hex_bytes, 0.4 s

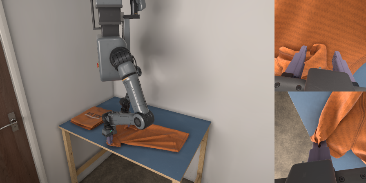R -213 845 1133, 0 100 0, 68 0 73, 4. L -112 844 1374, 0 100 0, -88 0 47, 58. Base. Camera 892, 0 37 93, 100 1 0

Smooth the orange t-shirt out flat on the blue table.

800800800800800800F7C811801950800800800630800800800
